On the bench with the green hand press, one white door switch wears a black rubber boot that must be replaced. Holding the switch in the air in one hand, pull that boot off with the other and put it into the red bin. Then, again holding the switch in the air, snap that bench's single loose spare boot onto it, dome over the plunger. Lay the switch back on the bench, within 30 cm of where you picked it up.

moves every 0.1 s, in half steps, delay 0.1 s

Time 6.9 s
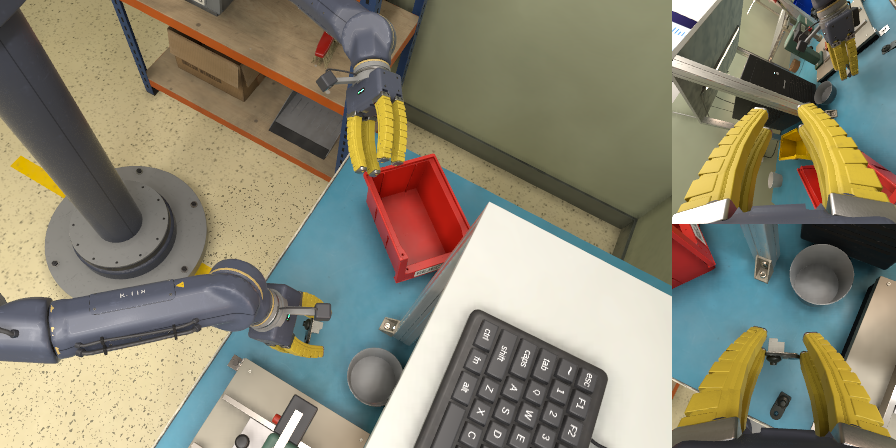C565 R510734306554584501479515403045e394672291 L532686362506516402447584511036e476689487

R519466533536508504500 L499514498503500501500
R519468537536508504500 L500514500
R516470537536508504500 L500514500502502499500
R516472539536508504500 L498516501
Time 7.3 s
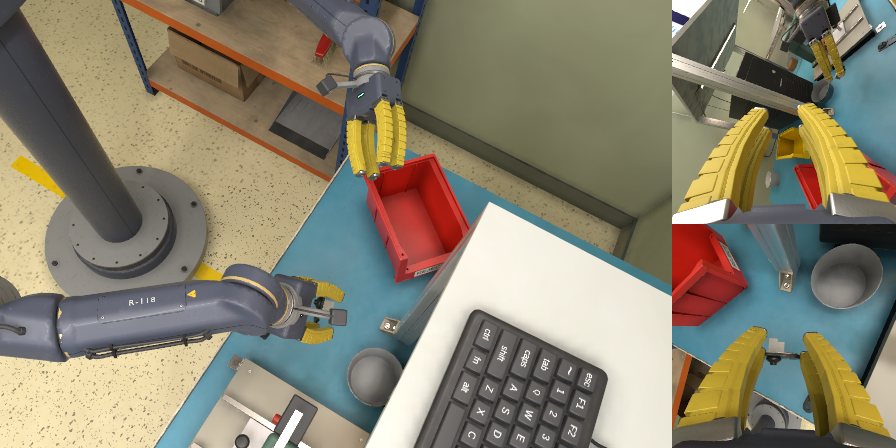C565 R514728312552583518473536411045e397671293 L532689362506518402447584512036e475690487

R516474541538508503500 L500516500502500499500
R516476541538508503500 L500518500
R515476542536508504500 L500516500502500499500
R516476544536508504500 L500516500502502499500
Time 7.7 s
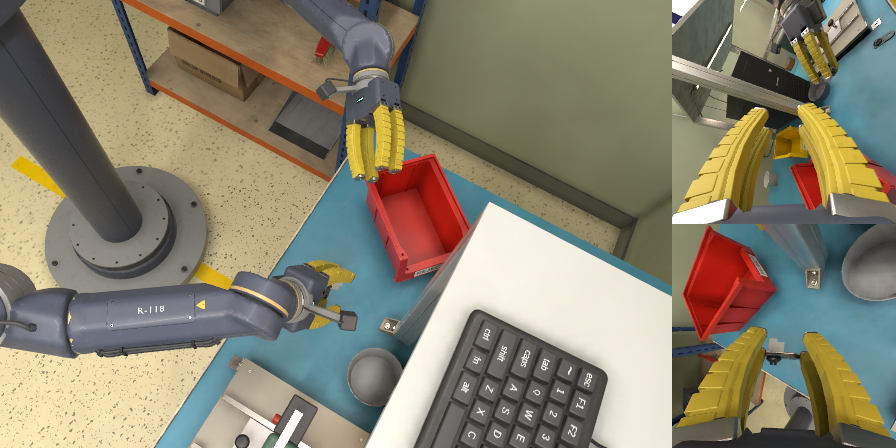C565 R517722321552577538467558426045e401673296 L532692362505518402448584513036e475691486

R516478544536508504500 L500516500
R514480545536508504500 L500516500502500499500
R513480543536508504500 L501516502
R513482543536508504500 L501514502502500499500
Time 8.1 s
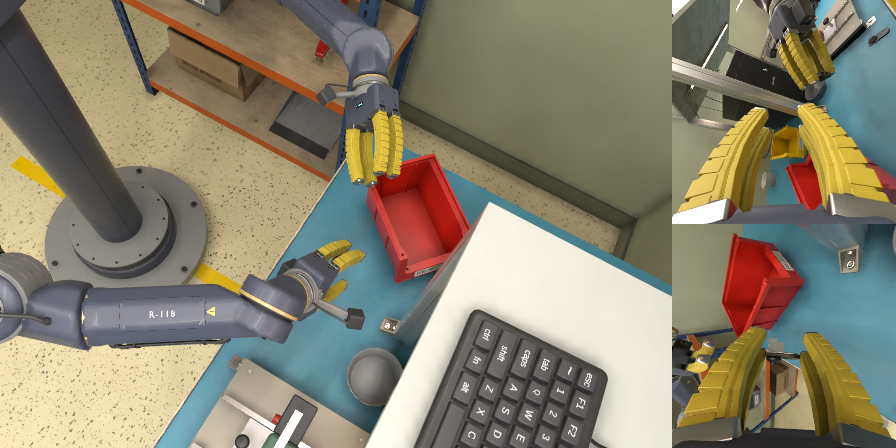C565 R521717330552567554461574446045e404676301 L532696362505519402448585514036e474692486

R514482540536508504500 L500514500
R514482540536508504500 L500514500502502499500
R512484537536508504500 L500514500
R510482537538508503500 L500512500502500499500
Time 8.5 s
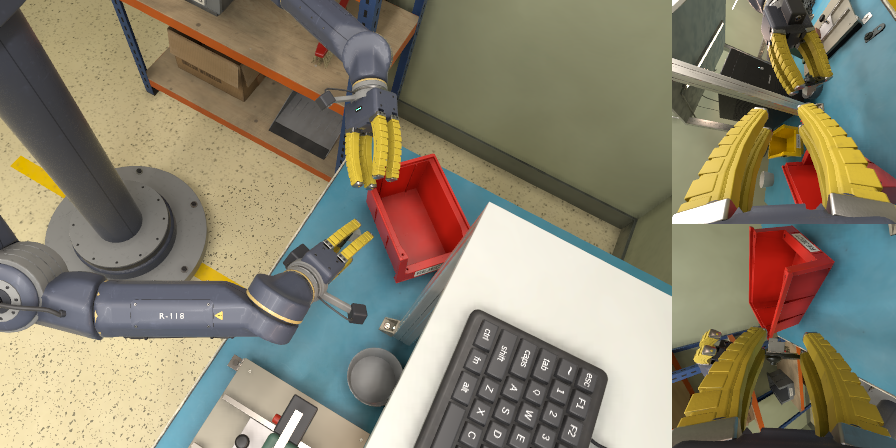C565 R523713339553552567455584470045e406680306 L532699362504520402449585516036e473692485

R511482535538508503500 L500512500
R510484533535508502500 L500512500502500499500
R511484530535508502500 L500512500
R508486525531508504500 L498510501503500501500
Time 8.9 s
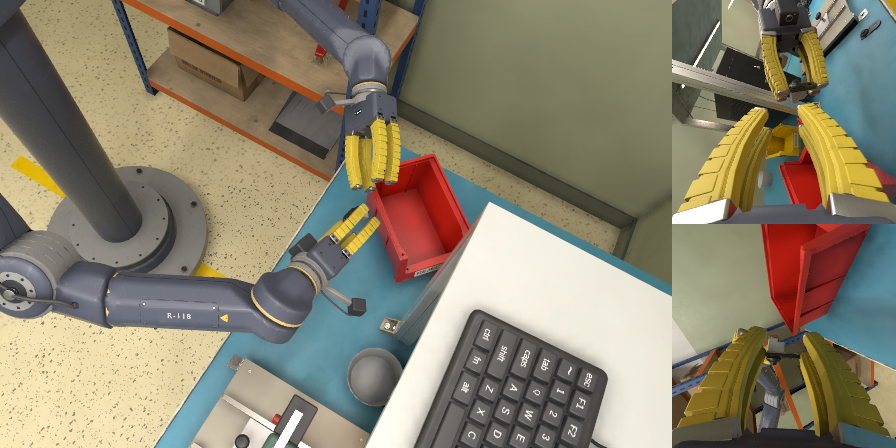C565 R526709348557532576451587499045e407687314 L532702362504522402450585517036e473693485

R509488518526506502500 L500508500
R505492511519504502500
R504494507512504501500
L500500500
